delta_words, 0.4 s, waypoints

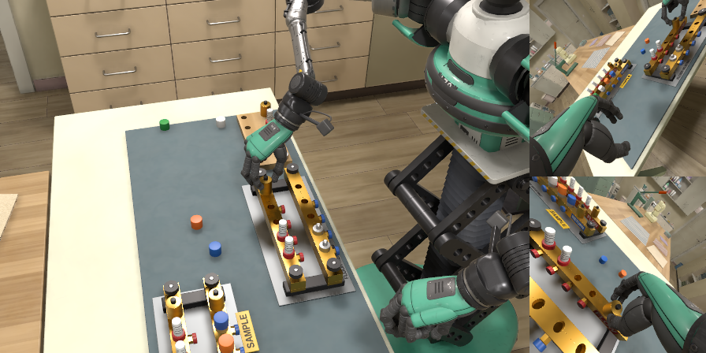R -2 854 993, -2 100 0, -88 -2 -47, 23, tips 15 25 124, 24 63 125, 6 64 126, -10 43 56, -22 42 51. L 231 775 550, 0 100 1, 98 0 -20, 42, tips 15 -18 124, 24 -75 126, 6 -75 125, -9 -40 66, -21 -39 60. Base. Camera 945, 0 65 76, 100 0 0

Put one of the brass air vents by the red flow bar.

R right 1 up 13 tipaway 0 open 7t500497500i500504500m500504500r500500500l501498501 L left 1 up 1 away 1 close 1t500500500i499501500m500500500r500500500l500500500 B500500500
